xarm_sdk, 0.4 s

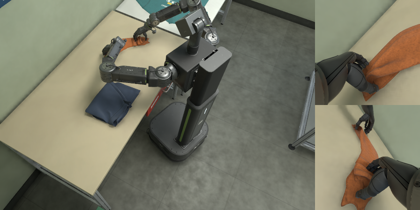R 558 -54 840, 1 2 -100, 60 80 2, 66, tips 13 0 104, 18 78 106, 3 79 105, -10 79 102, -23 80 90. L 588 211 841, 1 0 -100, -96 -28 -1, 60, tips 12 -3 104, 18 -75 105, 3 -75 105, -11 -75 103, -22 -75 92. Base. Camera -481 847 2158, 35 -39 -86, -69 -72 5
right.set_servo_cartesian([558.3, -53.8, 839.7, 179.0, -0.2, 142.9])
right.set_gripper_position(695)
right.move_thumb(12.7, 0.1, 104.3)
right.move_index(17.8, 78.4, 105.7)
right.move_middle(3.4, 78.8, 105.4)
right.move_ring(-10.4, 79.0, 102.1)
right.move_little(-23.4, 80.0, 89.8)
left.set_servo_cartesian([588.0, 210.8, 841.2, -179.2, 0.0, -74.0])
left.set_gripper_position(632)
left.move_thumb(12.5, -2.8, 104.3)
left.move_index(17.8, -75.3, 104.9)
left.move_middle(3.2, -75.3, 105.1)
left.move_ring(-11.0, -75.5, 102.6)
left.move_little(-22.5, -75.4, 91.5)
base.move(0.0, 0.0, 0.0)

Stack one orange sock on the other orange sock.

right.set_servo_cartesian([554.3, -59.6, 839.4, 179.1, -0.1, 143.1])
right.set_gripper_position(697)
right.move_thumb(12.7, 0.0, 104.2)
right.move_index(17.9, 78.4, 105.7)
right.move_middle(3.5, 78.4, 104.7)
right.move_ring(-10.8, 78.7, 101.7)
right.move_little(-23.3, 80.0, 90.0)
left.set_gripper_position(633)
left.move_thumb(12.6, -2.9, 104.1)
left.move_index(17.8, -75.1, 104.9)
left.move_middle(3.1, -75.5, 105.1)
left.move_ring(-10.9, -75.5, 102.6)
left.move_little(-23.5, -76.3, 91.1)
base.move(-0.1, 0.0, 0.0)
